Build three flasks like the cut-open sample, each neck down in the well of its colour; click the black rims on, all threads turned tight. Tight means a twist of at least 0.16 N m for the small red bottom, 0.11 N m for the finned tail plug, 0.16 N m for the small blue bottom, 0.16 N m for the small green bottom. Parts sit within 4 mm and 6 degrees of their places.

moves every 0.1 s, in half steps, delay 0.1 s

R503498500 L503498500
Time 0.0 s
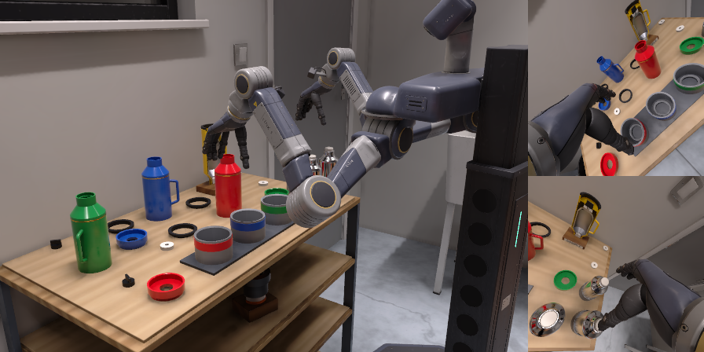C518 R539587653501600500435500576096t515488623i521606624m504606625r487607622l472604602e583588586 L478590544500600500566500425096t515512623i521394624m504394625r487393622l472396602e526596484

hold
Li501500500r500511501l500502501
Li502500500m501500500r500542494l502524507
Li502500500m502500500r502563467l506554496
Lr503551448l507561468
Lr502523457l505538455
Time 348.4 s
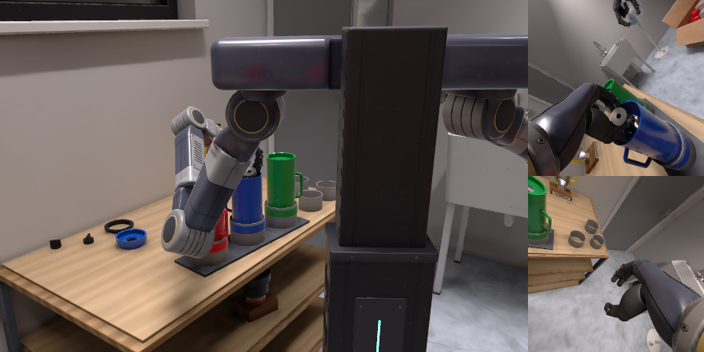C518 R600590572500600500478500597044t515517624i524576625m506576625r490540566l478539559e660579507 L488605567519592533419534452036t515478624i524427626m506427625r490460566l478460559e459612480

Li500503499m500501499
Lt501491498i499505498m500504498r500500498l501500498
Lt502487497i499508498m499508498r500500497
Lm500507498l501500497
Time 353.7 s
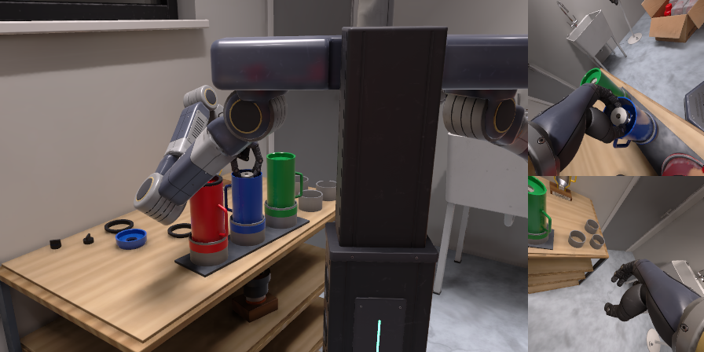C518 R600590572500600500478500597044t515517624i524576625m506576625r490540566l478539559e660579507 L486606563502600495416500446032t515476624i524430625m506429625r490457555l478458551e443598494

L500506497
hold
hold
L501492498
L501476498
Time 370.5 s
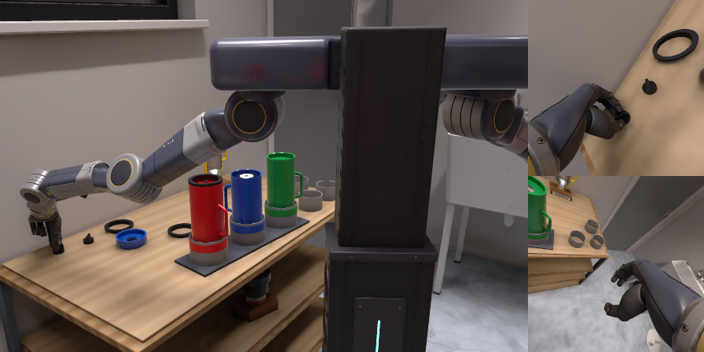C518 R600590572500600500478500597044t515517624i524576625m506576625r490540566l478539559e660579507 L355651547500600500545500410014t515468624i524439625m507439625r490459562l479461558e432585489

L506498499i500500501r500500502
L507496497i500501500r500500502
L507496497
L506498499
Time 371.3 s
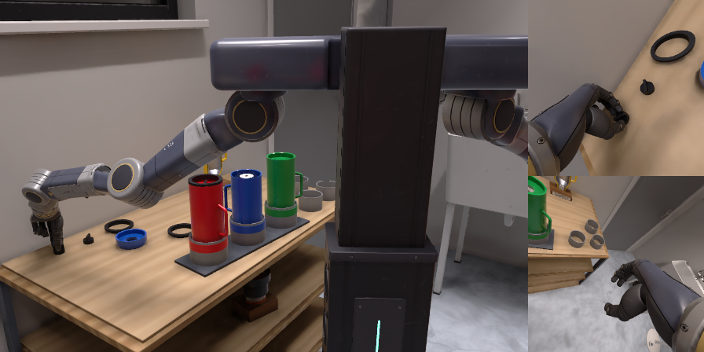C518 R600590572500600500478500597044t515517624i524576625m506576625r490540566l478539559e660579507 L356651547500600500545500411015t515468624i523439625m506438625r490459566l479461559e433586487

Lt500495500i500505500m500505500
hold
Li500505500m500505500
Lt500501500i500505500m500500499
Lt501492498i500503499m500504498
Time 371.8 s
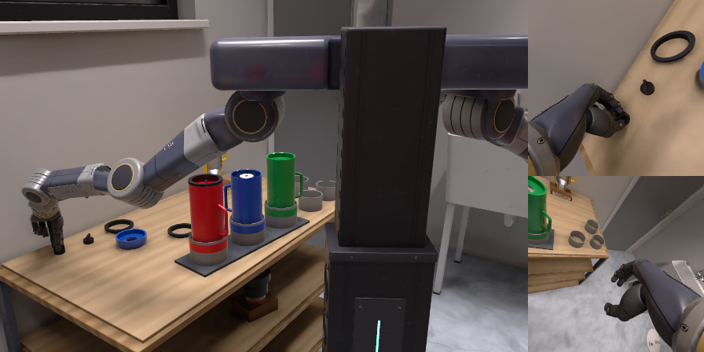C518 R600590572500600500478500597044t515517624i524576625m506576625r490540566l478539559e660579507 L356651547500600500545500411011t515467625i524442626m506440626r490459566l479461559e433586487

Lt502481494i498507497m500509496r500500498l500500498
Lt502477492i498509496m500511496r500500497
Lm499511495l501500497
Lt502482493i498510496m499505497r500500497
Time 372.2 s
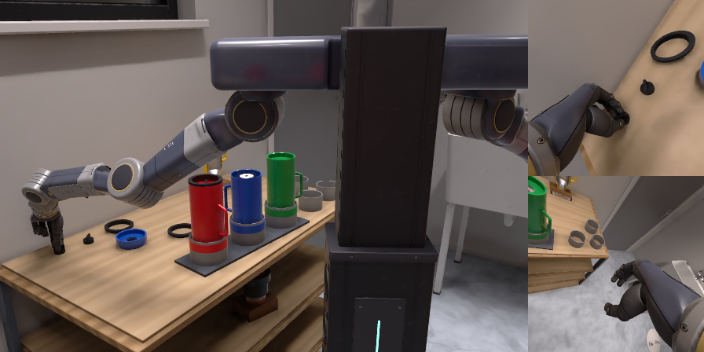C518 R600590572500600500478500597044t515517624i524576625m506576625r490540566l478539559e660579507 L356651547500600500545500410007t515465625i524442626m506445624r490459564l478461558e433586487

Lt502479492i498511496m499506497r500500497l501499498
Ll501500498
Lr500500497l500500498
L509488504501500498500l500500498
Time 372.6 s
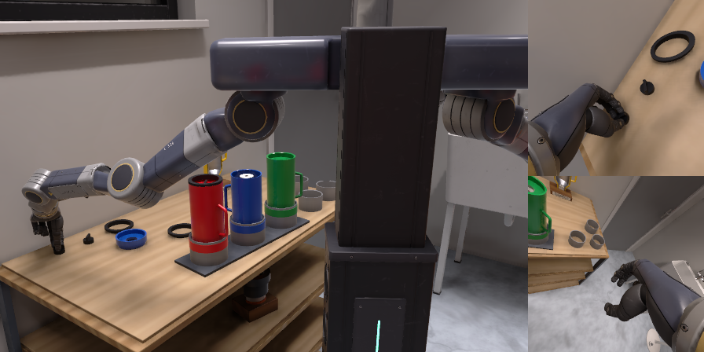C518 R600590572500600500478500597044t515517624i524576625m506576625r490540566l478539559e660579507 L356651547500600500545500410007t514465625i524442626m506445624r490459561l479460555e433586487

L525468513506500495500
L547454524510498490500r500499497l500499498
L567452533511498488500e519530467
L580456540510498490500t503478491i497512495l500499498e523532467
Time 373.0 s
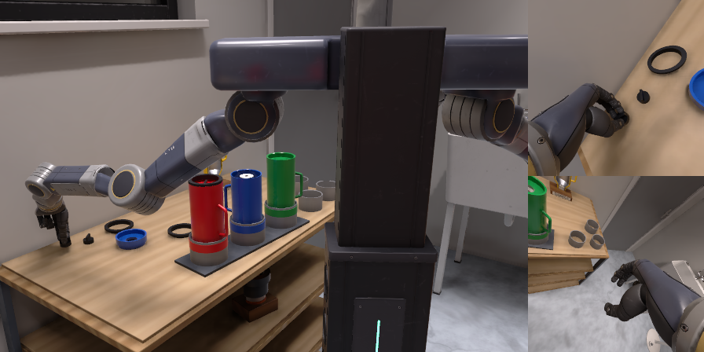C518 R600590572500600500478500597044t515517624i524576625m506576625r490540566l478539559e660579507 L362645551504600504545502411007t514465625i524442626m506445624r490459558l479460553e434590483

L585458539506498492500t503476490i497513495m500507496r500499499l500499499
L588458538502496497500t504473488i497514494m500509495
L591456535499496502500t504472487i497516493r499498499
L594456530495496504500
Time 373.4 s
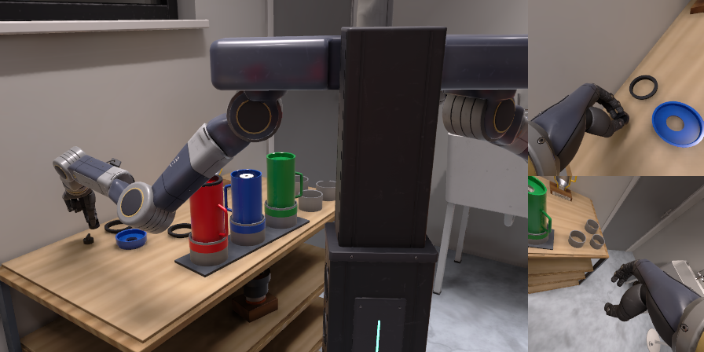C518 R600590572500600500478500597044t515517624i524576625m506576625r490540566l478539559e660579507 L380636560509599509548503412006t515465624i524441626m506446623r490458556l478459551e440598477

L593456524493494507500
L588460518491494509500e513512499
L576466510489496509500e507506500
L552478503493498507500e503504502
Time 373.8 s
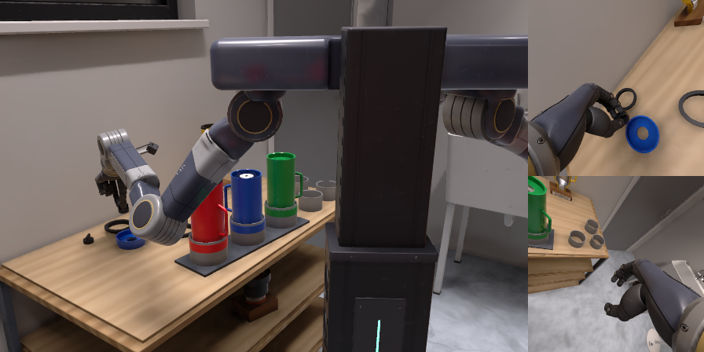C518 R600590572500600500478500597044t515517624i524576625m506576625r490540566l478539559e660579507 L398628565504600505551502414006t515465624i524441626m507446623r490457556l478458551e445603476

L524490500
hold
Lt503479492i498512496m499505498
Lt502480493i498511496
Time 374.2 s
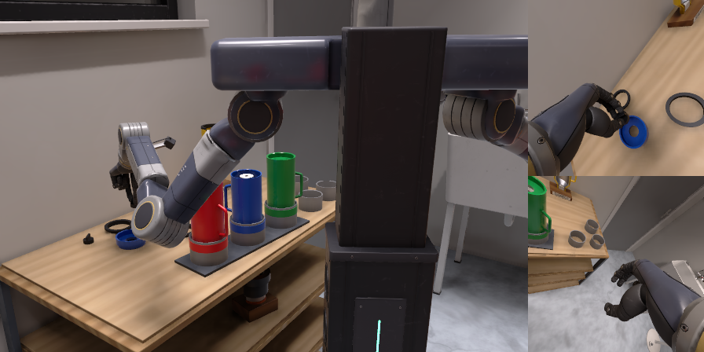C518 R600590572500600500478500597044t515517624i524576625m506576625r490540566l478539559e660579507 L407624565500600500552501415006t515465624i524441626m507446623r490457556l478458551e446603476

hold
R501498498 L501496498
R501490498e500490500 L501488498e498490503
R501474498e500476500 L501474498e499474502
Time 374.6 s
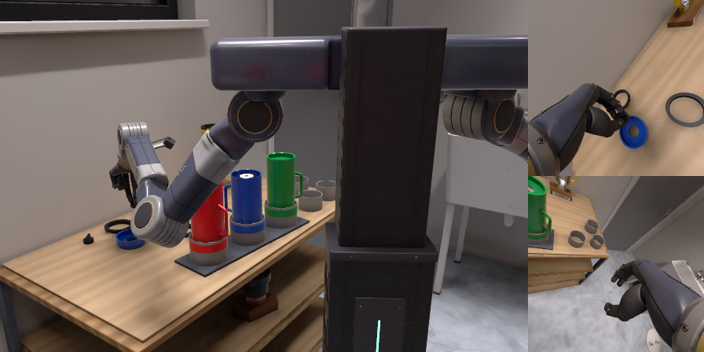C518 R600589572500600500478500597044t515517624i524576625m506576625r490540566l478539559e660579507 L407624565500600500552500415007t515465625i525441626m506445624r490457556l478458551e446603476

R502460497e499462502 L501460498e498460503
R501450496e499454504 L500450497e497456505
R500450497e499454504 L500448497e497456505
R501456498e499458502 L501454498e498456503
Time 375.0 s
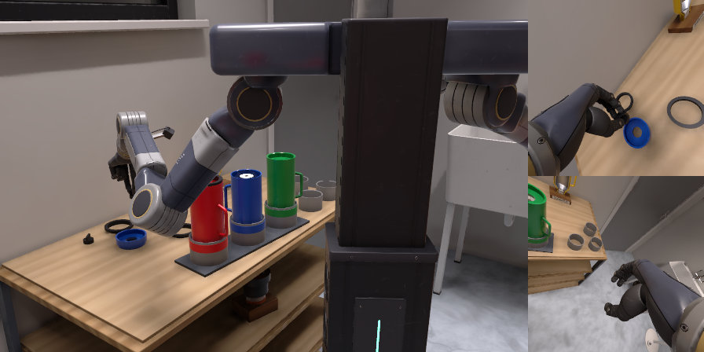C518 R600583572500600500478500597044t515517624i524576625m506576625r490540566l478539559e660571508 L407617565500600500552500415007t515465625i525441626m506445624r490457556l478458551e446596476

R501460498e500460500 L501458498e499458502
R501460498e500460500 L502460497e499460502
R502466497e500464497 L502466497e502462501
R502478497e499474494 L501478498e504470501
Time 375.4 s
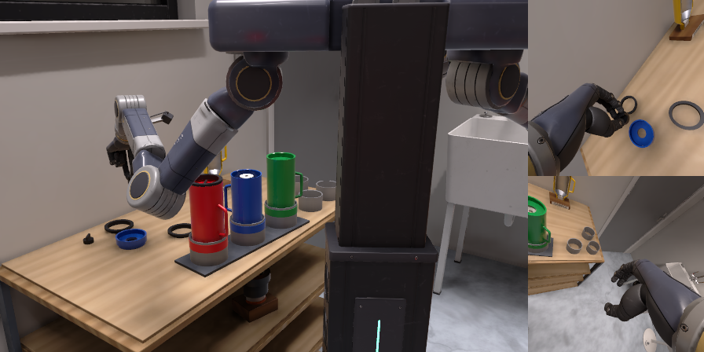C518 R600573572500600500478500597044t515517624i524576625m506576625r490540566l478539559e660561508 L407607566500600500552500415007t515465625i525441626m506445624r490457556l478458551e445587476

hold
hold
hold
hold
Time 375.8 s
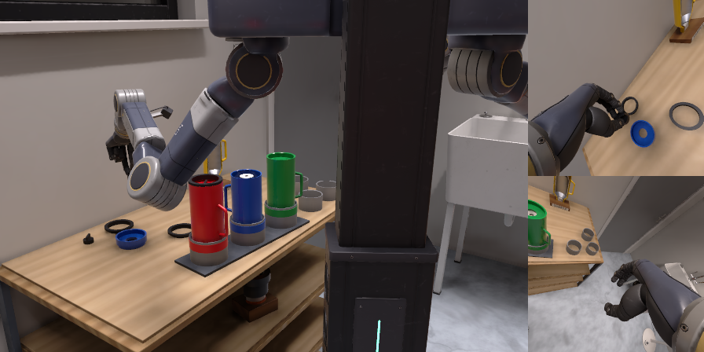C518 R600569572500600500478500597044t515517624i524576625m506576625r490540566l478539559e660558507 L407604565500600500552500415007t515465625i525441626m506445624r490457556l478458551e446583476

hold
L534490507498496499500
L569484517500490497500
L590482522501490496500
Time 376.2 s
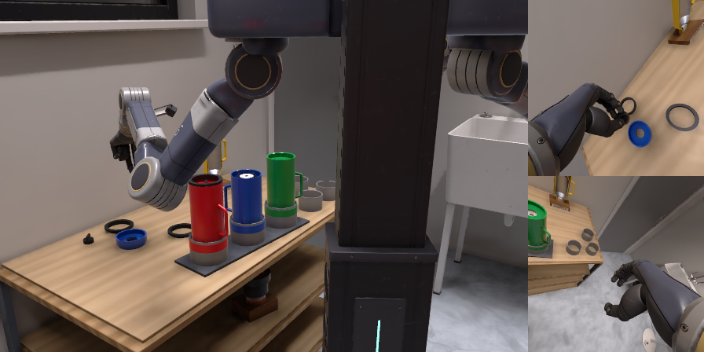C518 R600569572500600500478500597044t515517624i524576625m506576625r490540566l478539559e660558507 L412603567501600500554500416007t515465625i525441626m506445624r490457556l478458551e446583477

L597480525500490497500t503477490i497512495m499507496e509508526
L600480525500490497500t503474489i497514495m499508496e505502531
L599482523500492497500t504472487i497515494m499509495
L599484523500492497500
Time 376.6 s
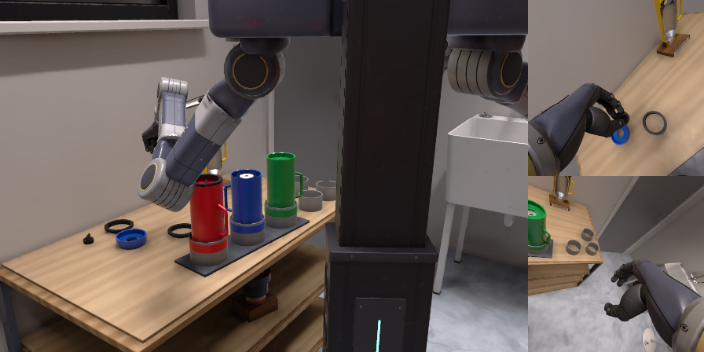C518 R600569572500600500478500597044t515517624i524576625m506576625r490540566l478539559e660558507 L433599573503600500560499420006t515465625i525441626m506445624r490457556l478458551e449586482

L599484523498492499500
L599484523498492499500i496515494e501492557
L599484523498492499500e503488561
L599484523500492500500e510486566
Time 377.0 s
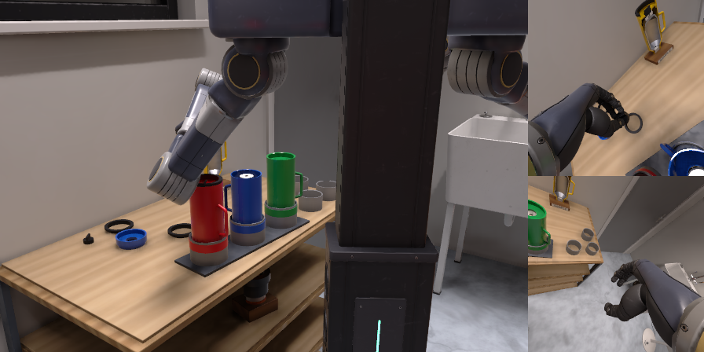C518 R600569572500600500478500597044t515517624i524576625m506576625r490540566l478539559e660558507 L455595578504600500565497424006t515465624i524441626m506445623r490457556l478458551e451586492

L600486522500492500500e515486572
L600488522498492499500e523484575
L599488523500492500500e530482578
L600488522499494502500e538480578
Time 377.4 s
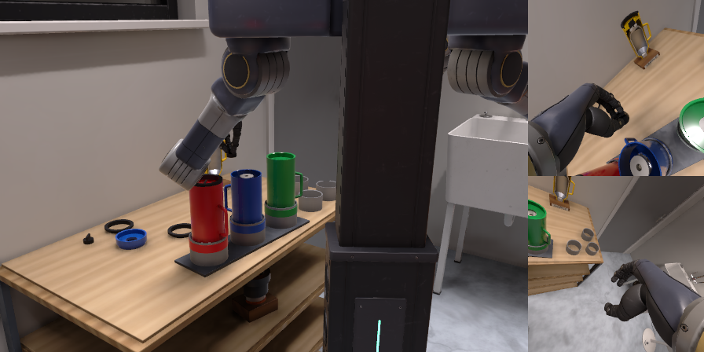C518 R600569572500600500478500597044t515517624i524576625m506576625r490540566l478539559e660558507 L478593583504600500570497429006t515465624i524441626m505445623r490457556l478458551e455583508

L598490521499494502500e546478577
L598492521500494503500e543466575
L597496519500494503500e516432580
L582502516499494502500e511426574
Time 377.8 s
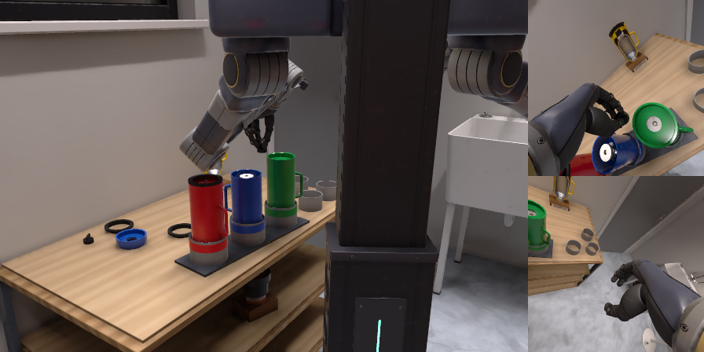C518 R600569572500600500478500597044t515517624i524576625m506576625r490540566l478539559e660558507 L500591588501600500573499432006t515465624i524441626m505445623r490457556l478458551e464577525

L562508512499494502500e522448555
L537508507e519476528
L512502501e506492509
L500498497501500498500t503475489i497514494m500508496
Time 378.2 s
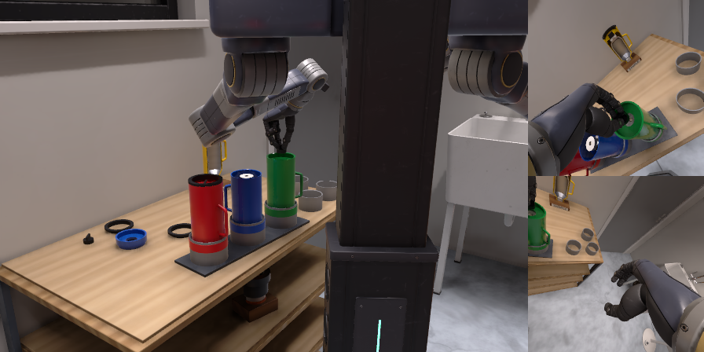C518 R600569572500600500478500597044t515517624i524576625m506576625r490540566l478539559e660558507 L512592591500600499576500435006t515465624i524441626m505445623r490457556l478458551e468565537

Lt502480493i498512496m500505498
L497500498
L496514499
L494528501
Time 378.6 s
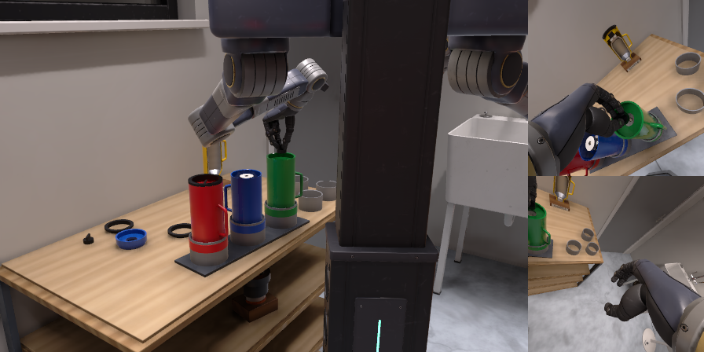C518 R600569572500600500478500597044t515517624i524576625m506576625r490540566l478539559e660558507 L512593591500600500576499435006t515465625i524441626m506445624r490457556l478458551e467565537

L496530499
L497526498
L497518498
L500512497502504501500
